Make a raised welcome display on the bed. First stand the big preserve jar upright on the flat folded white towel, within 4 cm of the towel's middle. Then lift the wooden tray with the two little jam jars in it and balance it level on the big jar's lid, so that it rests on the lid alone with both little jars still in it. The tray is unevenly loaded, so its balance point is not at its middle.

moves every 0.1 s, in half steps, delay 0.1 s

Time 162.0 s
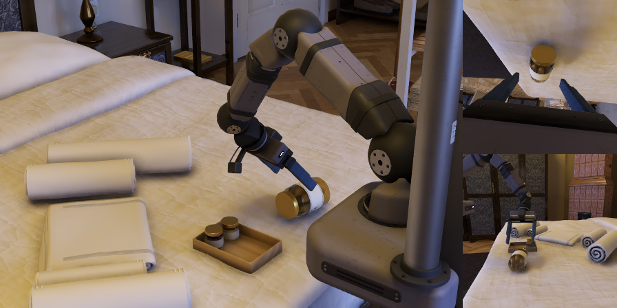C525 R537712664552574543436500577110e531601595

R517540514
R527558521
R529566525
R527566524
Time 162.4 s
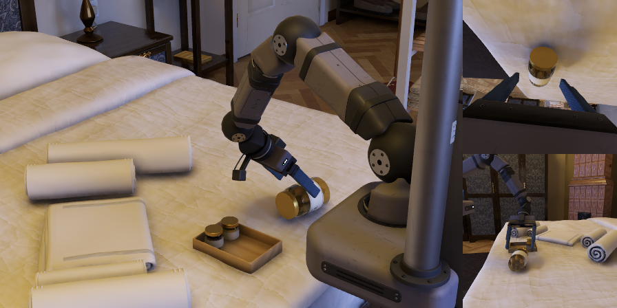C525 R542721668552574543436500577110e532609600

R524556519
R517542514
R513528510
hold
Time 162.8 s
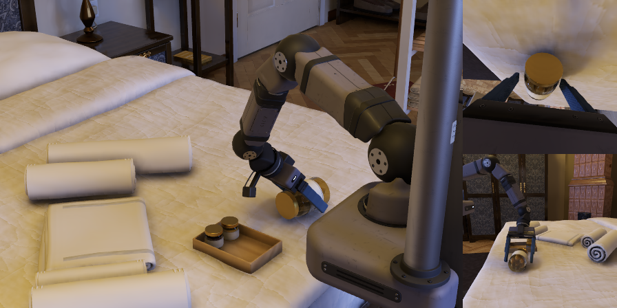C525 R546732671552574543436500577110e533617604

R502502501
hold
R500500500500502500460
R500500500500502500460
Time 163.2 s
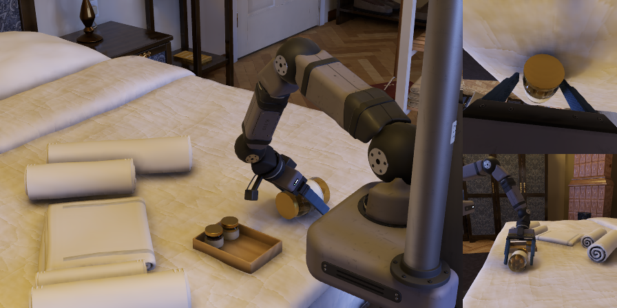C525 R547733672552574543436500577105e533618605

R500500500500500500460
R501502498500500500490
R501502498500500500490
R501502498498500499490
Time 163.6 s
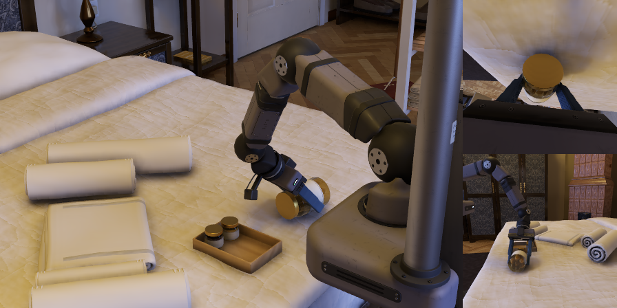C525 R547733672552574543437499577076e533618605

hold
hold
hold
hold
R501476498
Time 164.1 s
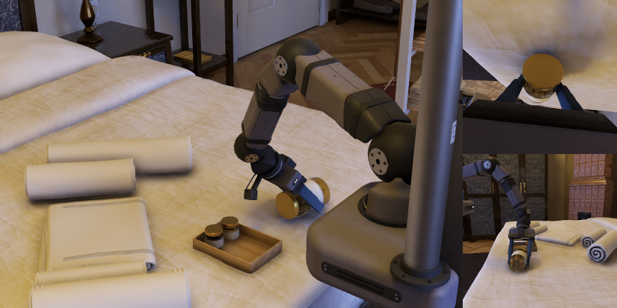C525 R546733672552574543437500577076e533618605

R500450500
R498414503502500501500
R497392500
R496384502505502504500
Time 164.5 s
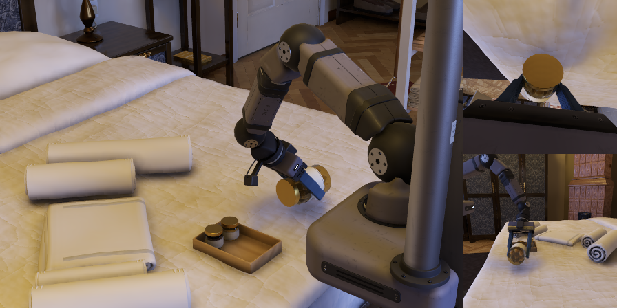C525 R547718672551575542436500577076e535606601

R495388503508504509500
R489402501516506518500
R477418497520508526500
R453438491521506529500
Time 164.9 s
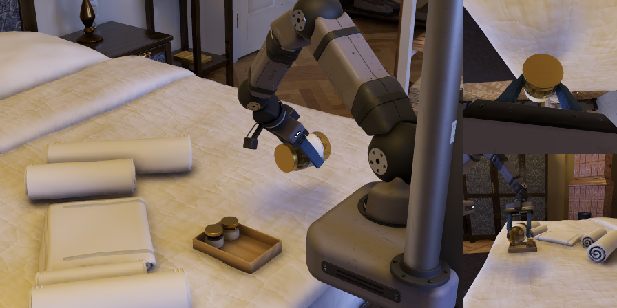C525 R544697672543576548441484579076e541589592

R433458488518504532500
R414480480514502534500
R400492475513500536500
R394498473510500536500
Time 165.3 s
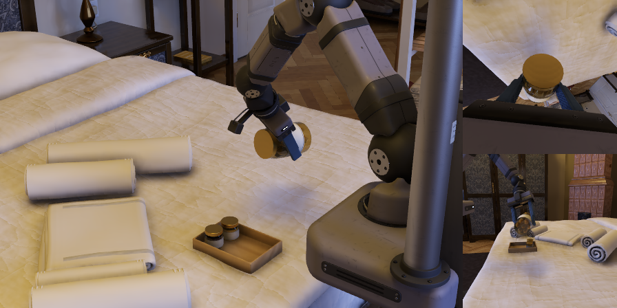C525 R526692668525579557449461577076e541583584

R393498474506500538500
R394498473503500538500
R395496471503502538500
R395496471500502538500
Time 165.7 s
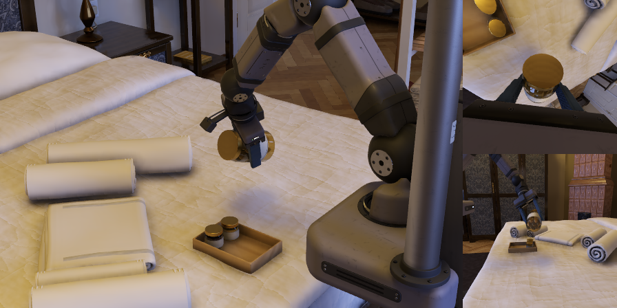C525 R503692662503580560463445575076e538582580

R397498472498502539500
R400496472495502539500
R399496469493504538500
R399496469492504537500
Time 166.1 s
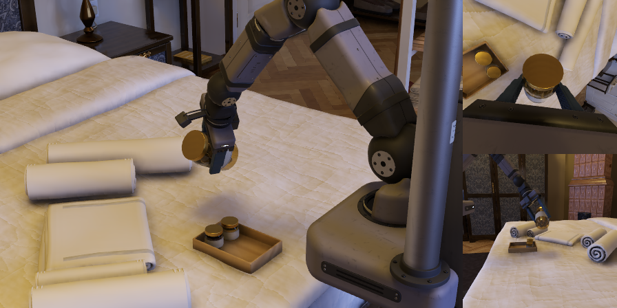C525 R478692655478580556484440579076e535583578

R401496471490504535500
R401494471487504536500
R401494471486504534500
R401496471483504535500
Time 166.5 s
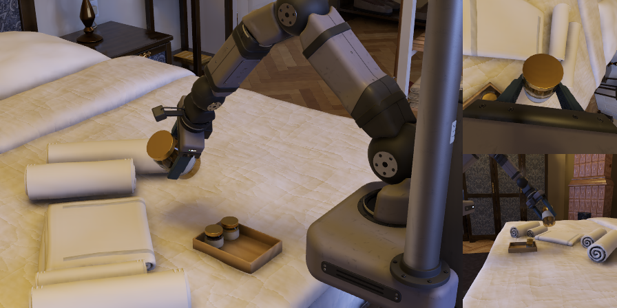C525 R459692649462578550499445584076e530586578

R401494471483504535500
R404492470481504534500
R404492470481504534500
R404492470480502532500
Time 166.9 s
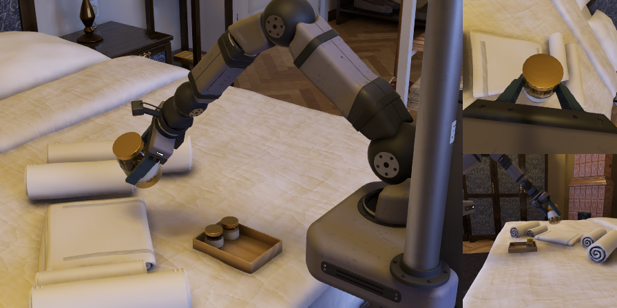C525 R438692643445573541514460590076e524592579

R405494471478502531500
R419508474473502527500
R433528478470504522500
R458554485469508516500
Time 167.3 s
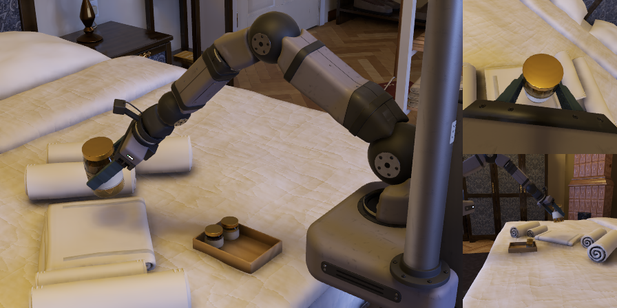C525 R420696637432567529522482596076e518601581

R478570493473508512500
R494560498479508507500
R502536501486506504500
R502512501
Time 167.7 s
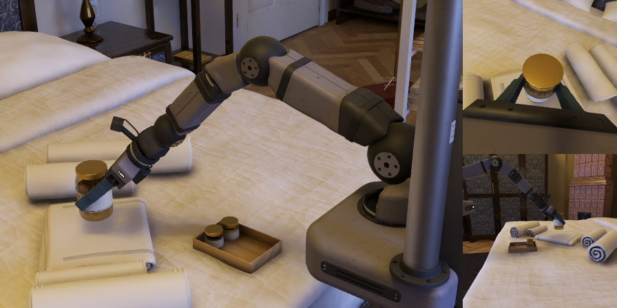C525 R417708635429567521528499596076e515612585

hold
R502496501500500500500
hold
hold
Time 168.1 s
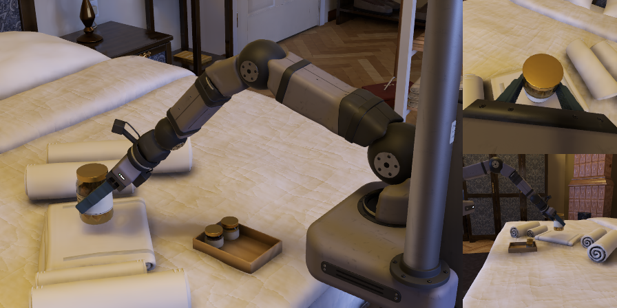C525 R417709636429567521528500596076e515612586

hold
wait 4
R500510500
R500526500
R503530500
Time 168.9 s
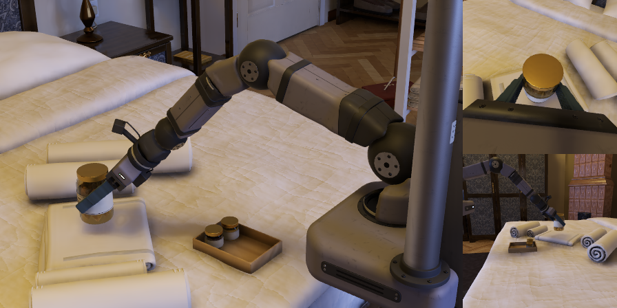C525 R417711636429567521528500596076e514615586

R502524501
R503516500
R501512498
hold
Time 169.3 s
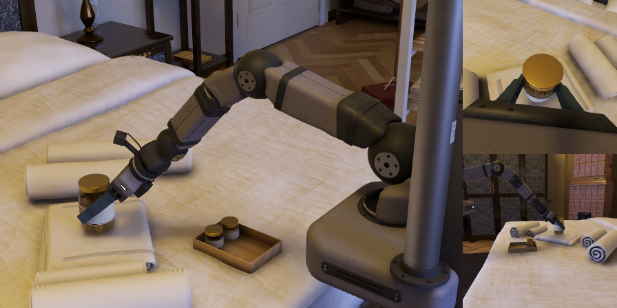C525 R418717636429567521528500596076e514618587

hold
hold
R500500500500500500533
hold
hold
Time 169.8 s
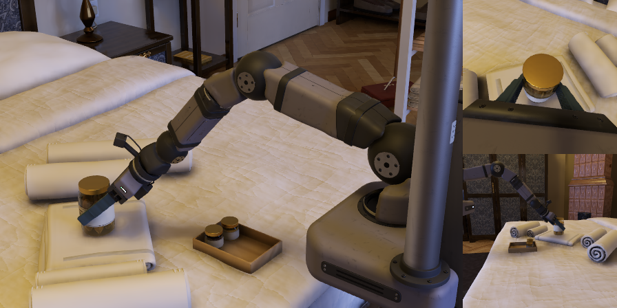C525 R417717636429567521528500596097e514618587

hold
R504502498
R517496495
R535486492
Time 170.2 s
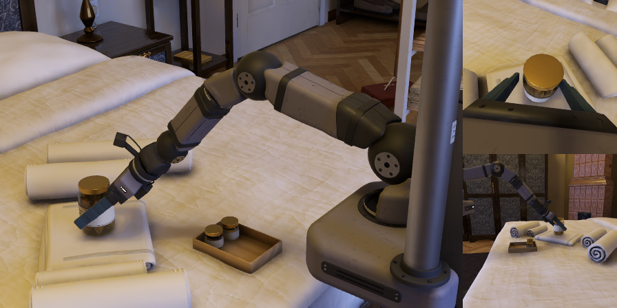C525 R418717635429567521528500596109e514617587

R562478483
R584472474
R597470474
R603472476500502497495
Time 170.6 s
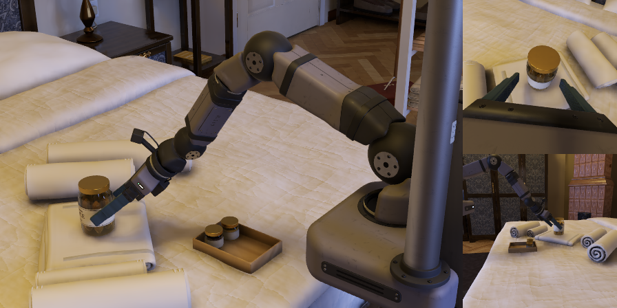C525 R435711631429567521528500596109e521603586

R606484482498504496500
R607496487497506495478
R608508496496508492500
R610516500497510490477
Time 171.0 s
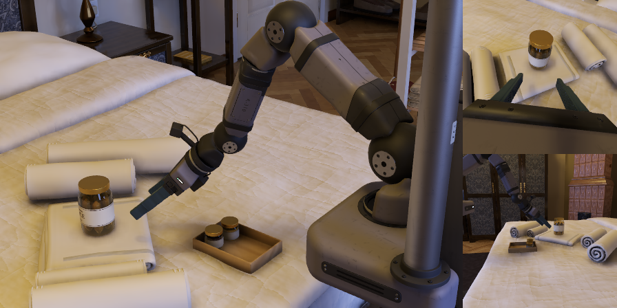C525 R455709628431569523532500595082e531592586

R610518503496514489500
R612520504495516491477
R610518503495516491500
R610518503496516489494
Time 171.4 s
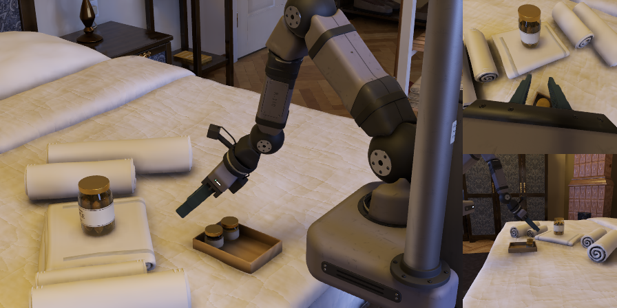C525 R479713629439574528542500591036e539588589

R609518504496518489500
R609520504495520491500
R607518506495520491500
R602516504495520491500
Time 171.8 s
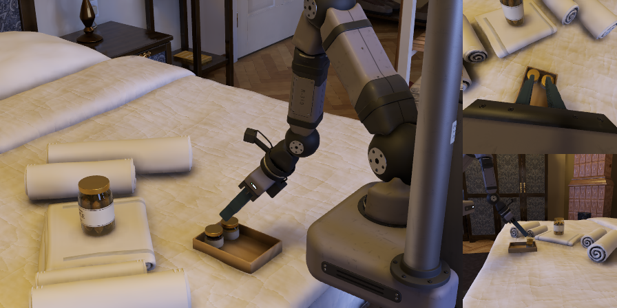C525 R503717629448579533553500584030e548586592

R580512502495518493500
R552510502498512496500
R526506503500506497500
hold
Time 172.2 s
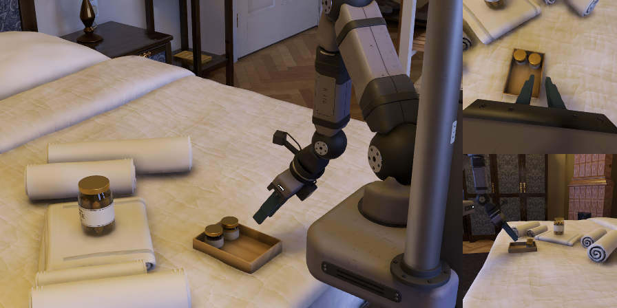C525 R518719630455582536562500578030e554586594

hold
R500500500
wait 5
R498500499
hold
hold
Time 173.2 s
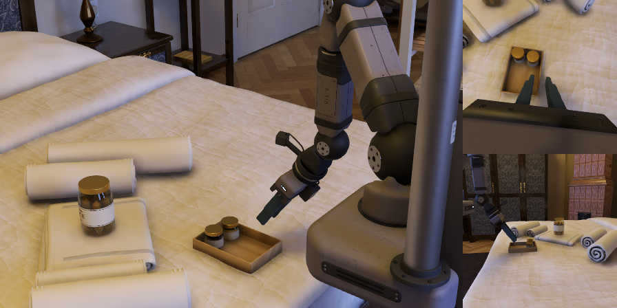C525 R518719630455582536563500578030e554586594

hold
R490520510
R480540520
R469554526
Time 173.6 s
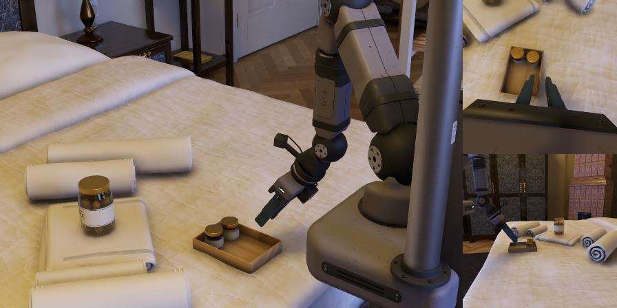C525 R516723632455582536563500578030e551590597

R465558528
R471548523
R483532515
R492514507
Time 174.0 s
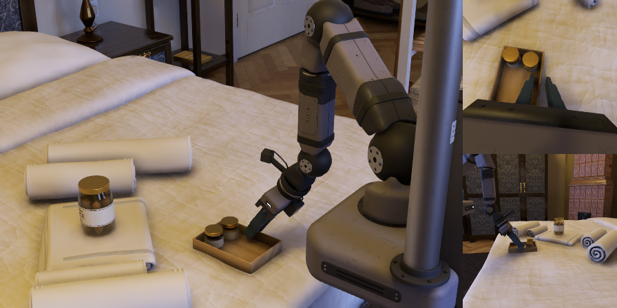C525 R510734637455582536563500578030e546600602

hold
R499500502
R500500500500500500470
R500500500
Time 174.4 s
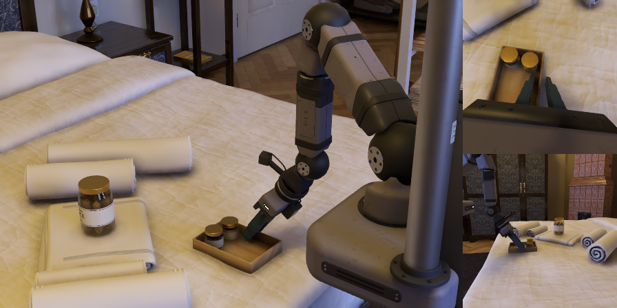C525 R510734637455582536563500578012e545600603

hold
hold
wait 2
R494480501
R489456501500504500500
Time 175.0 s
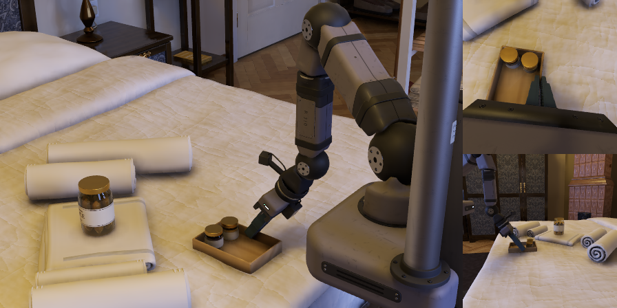C525 R509733637456582536563500578005e545599602

R483430502500506500500
R482418501499508502500
R473412502500508503500
R466412501500508503500
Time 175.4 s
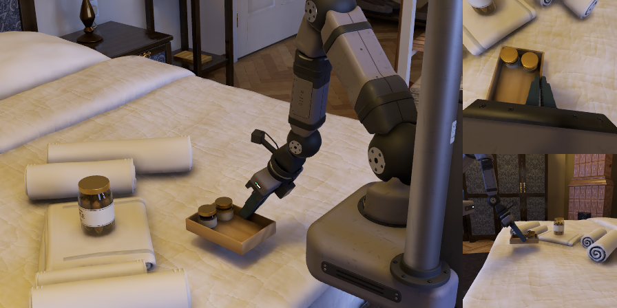C525 R505716637458582538567499575005e546585590

R455414503499508502500
R445418502499508502500
R433424504500506503500
R425430502500506503500
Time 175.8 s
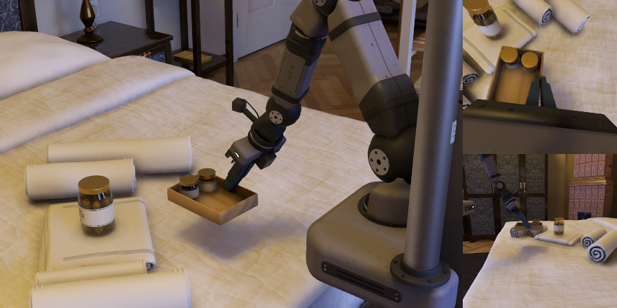C525 R494699638460582540571500571005e547576577

R418438501
R412446502502504501500
R406456503
R403466500500502503500
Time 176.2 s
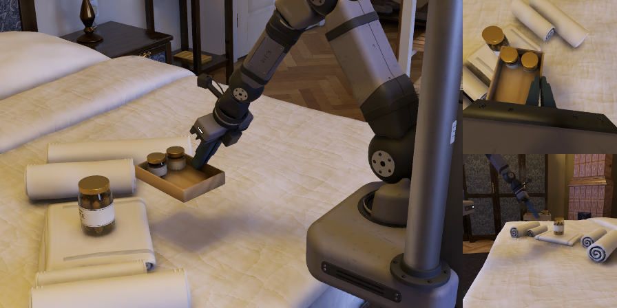C525 R475687639462582542573499568005e542575571

R403476500
R405484501
R405492501
R408498501
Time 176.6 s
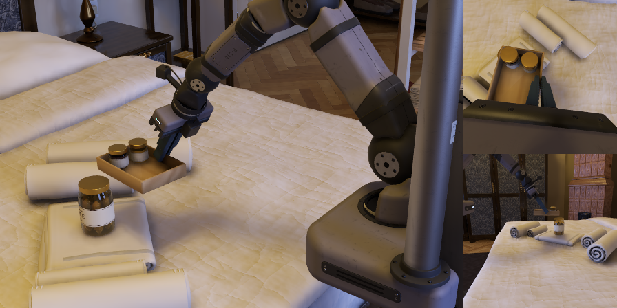C525 R454684639462582542574499568005e532582572

R415502502
R425504502
R445504502
R466502501
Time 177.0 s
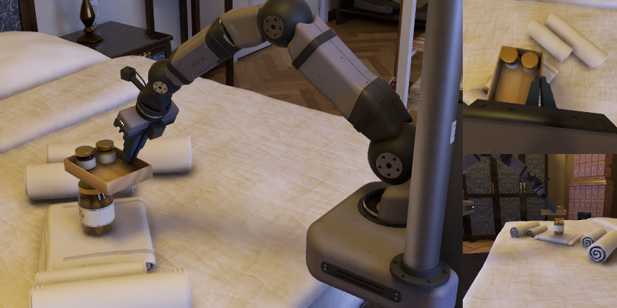C525 R439685640462582542574499568005e523590574

R483498499
hold
hold
hold
hold
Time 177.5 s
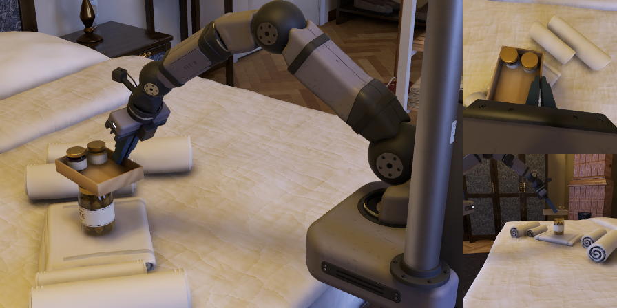C525 R436685640461582542573499568005e521591574

hold
R502496501
hold
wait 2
R500514500
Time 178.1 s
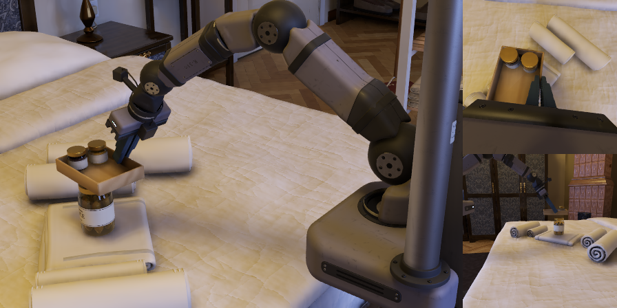C525 R437685640461582542573499568005e522591574

R500528500
R500534500
R500526500
R501518498
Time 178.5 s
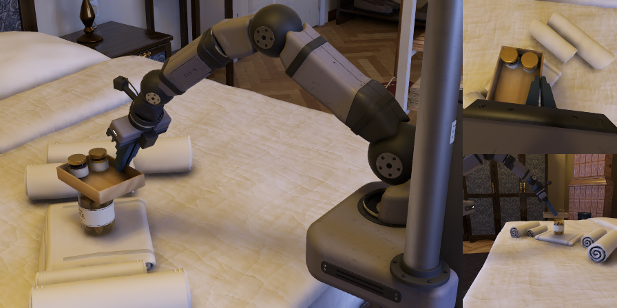C525 R437691640461582542573499568005e520594575

R500510500
R498506499
R500502500499500502500
hold
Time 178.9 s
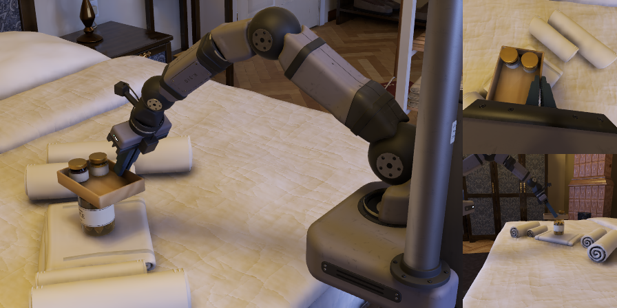C525 R436693640461582542573500568005e520595576

hold
R501502498500500500523
hold
hold
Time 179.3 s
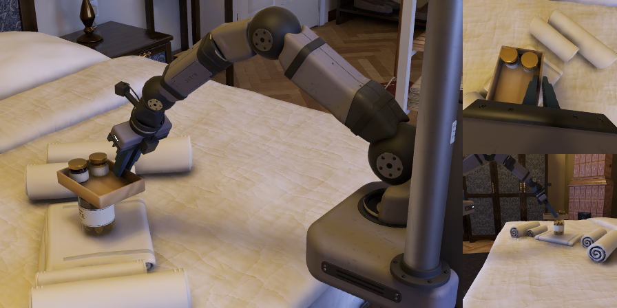C525 R437693640461582542573500568028e520595576

hold
R501498498
R508482493
R513464487
R516450482
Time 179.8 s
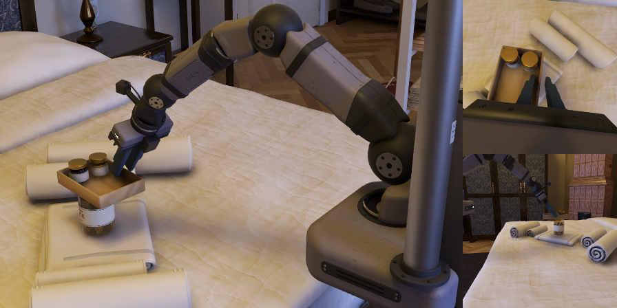C525 R438689638460582542573500568028e522592574

R520444478500500497510
R525430471
R532420466500500500540
R533418465500500500537
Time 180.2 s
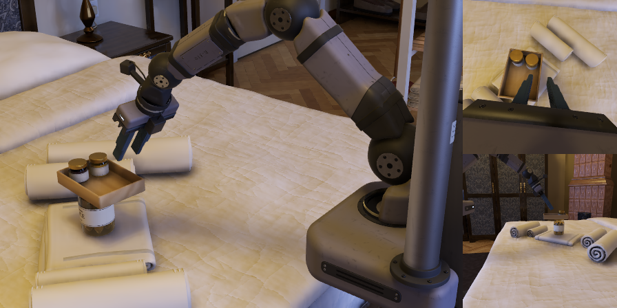C525 R444672632461582542573500568075e530581568

R530424468
R523444475
R515464484
R506484492
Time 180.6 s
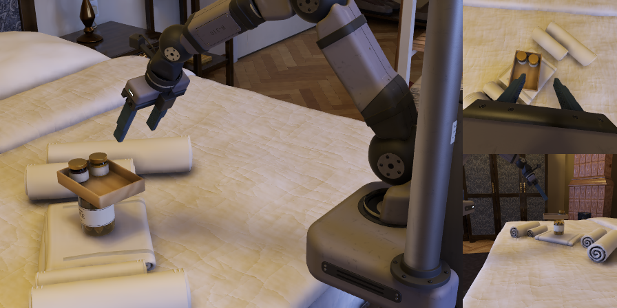C525 R449662627461582542573500568075e538574563

R501496498
hold
hold
hold
